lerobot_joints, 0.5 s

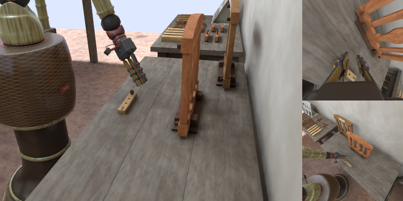R joints -37 -10 85 86 -98 33 68, 483 162 90, 60 -22 -77, 68 -39 63, 27. Torso joints 216. Base. Camera 942 -796 553, -35 81 -47, 92 39 -2
{"j1.pos": -37.5, "j2.pos": -10.2, "j3.pos": 85.4, "j4.pos": 85.9, "j5.pos": -98.1, "j6.pos": 32.6, "j7.pos": 67.6, "grip.pos": 20, "t1.pos": 215.9, "forward.pos": 0.0, "left.pos": 0.0, "turn_left.pos": 0.0}

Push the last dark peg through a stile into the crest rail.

{"j1.pos": -28.6, "j2.pos": -16.0, "j3.pos": 84.2, "j4.pos": 90.5, "j5.pos": -84.3, "j6.pos": 17.1, "j7.pos": 78.7, "grip.pos": 20, "t1.pos": 215.9, "forward.pos": 0.2, "left.pos": 0.0, "turn_left.pos": 0.0}
